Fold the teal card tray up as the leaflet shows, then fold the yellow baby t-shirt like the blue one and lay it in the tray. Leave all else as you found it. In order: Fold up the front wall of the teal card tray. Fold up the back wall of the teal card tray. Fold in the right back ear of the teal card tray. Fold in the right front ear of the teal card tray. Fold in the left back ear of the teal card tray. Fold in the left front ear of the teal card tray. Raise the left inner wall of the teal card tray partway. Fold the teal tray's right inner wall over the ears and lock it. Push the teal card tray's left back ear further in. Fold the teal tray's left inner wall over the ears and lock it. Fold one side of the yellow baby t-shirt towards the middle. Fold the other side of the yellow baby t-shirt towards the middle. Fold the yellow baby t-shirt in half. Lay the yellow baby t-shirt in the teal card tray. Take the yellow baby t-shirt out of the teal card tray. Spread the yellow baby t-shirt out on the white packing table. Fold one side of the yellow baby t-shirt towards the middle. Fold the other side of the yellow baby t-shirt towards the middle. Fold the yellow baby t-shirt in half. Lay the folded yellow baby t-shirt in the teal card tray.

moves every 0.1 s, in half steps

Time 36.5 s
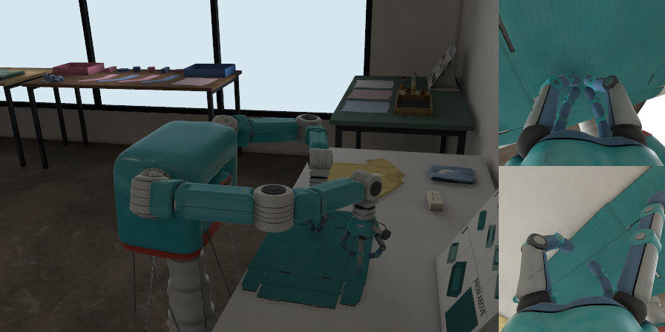C521 R569686551500600499405500530033t500477612i595500610m500523611r405500610e506629514 L543688598490594468548476416013t500513623i513500623m500487623r487500623e547635688

R504514501 L499506502498498500500
R500502502 L498502500
hold
hold
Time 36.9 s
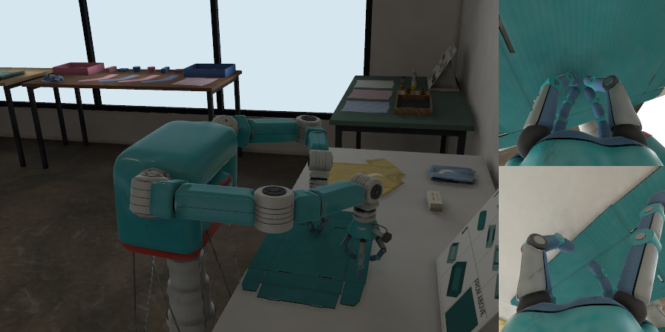C521 R569688551500600500405500530033t500477612i595500610m500523611r405500610e507630515 L543689599490594467549476416013t500513623i513500623m500487623r487500623e546636689

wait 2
L498494500
R498494500
hold
L498496500
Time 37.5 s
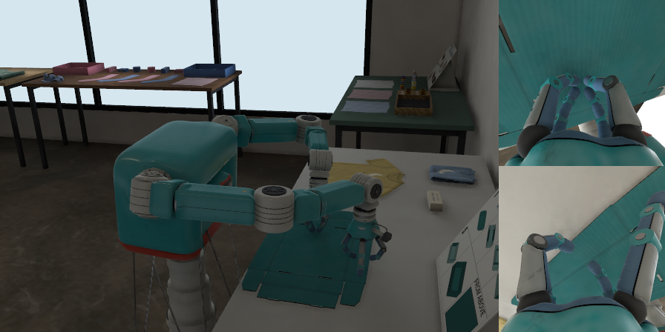C521 R569688551500600500405500530033t500477612i595500610m500523611r405500610e507630514 L543689599490594467549476416013t500513623i513500623m500487623r487500623e547635689

R498496500
hold
L498500500
L498506500
L498510500
